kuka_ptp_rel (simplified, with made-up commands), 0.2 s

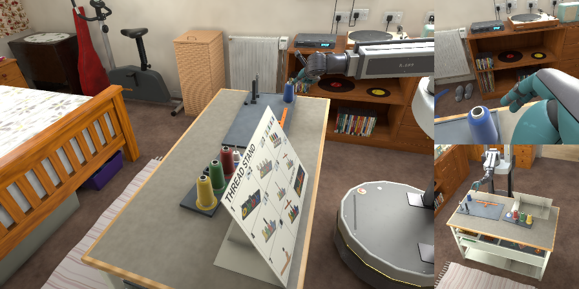R joints -13 89 13 -53 -89 147, 605 -50 150, 59 -30 -75, -46 -89 -1, 56, tips 15 12 122, 24 83 123, 6 83 123, -8 31 78, -18 32 70. Torso joints 622. Base. Camera 496 1202 703, 32 -74 -59, -94 -34 -8

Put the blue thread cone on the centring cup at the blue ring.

PTP_REL {A1 1.59, A2 -0.24, A3 3.3, A4 0.14, A5 -1.57, A6 1.64}
GRIP(55.9)
